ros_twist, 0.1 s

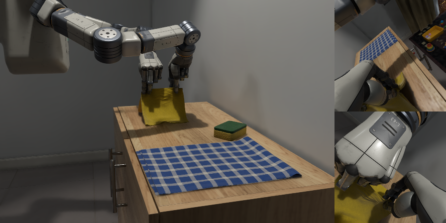R 475 -217 107, 0 -2 -100, 1 100 -2, 0, tips 16 37 125, 24 50 125, 6 51 125, -10 42 57, -22 42 51. L 368 -215 107, -2 -5 -100, 0 100 -5, 0, tips 14 -39 125, 24 -50 126, 6 -52 126, -10 -42 56, -22 -41 51. Camera 179 -1264 309, 24 94 -25, 97 -24 0

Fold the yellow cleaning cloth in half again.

right_twist: {linear: {x: -0.003, y: -0.038, z: 0.188}, angular: {x: -0.14, y: 0.02, z: 0.00}}
right_gripper: {position: 0.000}
right_thumb: {thumb_x: 0.000, thumb_y: 0.000, thumb_z: 0.000}
right_index: {index_x: 0.000, index_y: 0.000, index_z: 0.000}
right_middle: {middle_x: 0.000, middle_y: 0.000, middle_z: 0.000}
right_ring: {ring_x: 0.000, ring_y: 0.000, ring_z: 0.000}
right_little: {little_x: 0.000, little_y: 0.000, little_z: 0.000}
left_twist: {linear: {x: -0.001, y: -0.034, z: 0.193}, angular: {x: -0.19, y: 0.01, z: 0.00}}
left_gripper: {position: 0.000}
left_thumb: {thumb_x: 0.000, thumb_y: 0.000, thumb_z: 0.000}
left_index: {index_x: 0.000, index_y: 0.000, index_z: 0.000}
left_middle: {middle_x: 0.000, middle_y: 0.000, middle_z: 0.000}
left_ring: {ring_x: 0.000, ring_y: 0.000, ring_z: 0.000}
left_little: {little_x: 0.000, little_y: 0.000, little_z: 0.000}
